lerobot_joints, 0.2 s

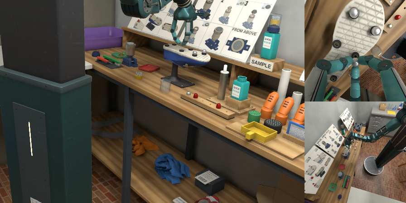R joints 4 33 77 -8 -71 -169, 622 -50 205, 0 0 -100, -97 26 0, 14, tips 0 -15 152, 13 8 152, -13 8 152. Torso joints 830. Base. Camera -696 -640 504, 81 44 -38, 50 -86 6
{"j1.pos": 3.8, "j2.pos": 33.4, "j3.pos": 76.7, "j4.pos": -7.6, "j5.pos": -70.9, "j6.pos": -168.8, "grip.pos": 10, "thumb_x.pos": 0.0, "thumb_y.pos": -15.1, "thumb_z.pos": 151.8, "index_x.pos": 13.3, "index_y.pos": 7.7, "index_z.pos": 152.4, "middle_x.pos": -13.5, "middle_y.pos": 7.8, "middle_z.pos": 152.5, "t1.pos": 829.9, "forward.pos": 0.0, "left.pos": 0.0, "turn_left.pos": 0.0}

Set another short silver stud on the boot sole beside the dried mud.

{"j1.pos": 3.8, "j2.pos": 33.0, "j3.pos": 74.9, "j4.pos": -7.7, "j5.pos": -68.7, "j6.pos": -168.5, "grip.pos": 0, "thumb_x.pos": 0.0, "thumb_y.pos": -10.1, "thumb_z.pos": 149.3, "index_x.pos": 8.3, "index_y.pos": 2.7, "index_z.pos": 149.4, "middle_x.pos": -10.0, "middle_y.pos": 5.5, "middle_z.pos": 150.6, "t1.pos": 829.9, "forward.pos": -0.1, "left.pos": 0.0, "turn_left.pos": 0.0}
